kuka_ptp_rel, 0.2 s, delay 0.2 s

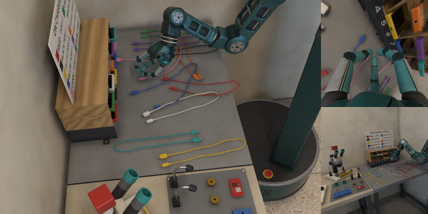R joints -35 21 108 35 -104 62, 470 347 89, 58 41 -71, 79 -50 36, 12, tips 0 -14 153, 12 7 153, -12 7 153. Torso joints 575. Base. Camera -121 1105 1058, 35 -51 -78, -86 -50 -6

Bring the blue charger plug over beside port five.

PTP_REL {A1 0.59, A2 0.49, A3 -2.04, A4 1.82, A5 -1.31, A6 -3.72}
GRIP(12.2)
